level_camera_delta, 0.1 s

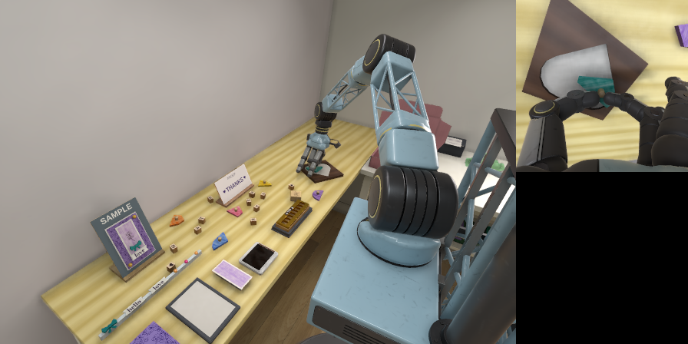R 302 729 1254, -8 99 -11, -59 -13 -80, 5, tips 0 -16 158, 30 111 167, 0 13 161, -30 111 168. Camera 765, 2 52 85, 100 -3 0

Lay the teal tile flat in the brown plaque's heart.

R500504499500500500495t500504498i500500500m500497499r500506495
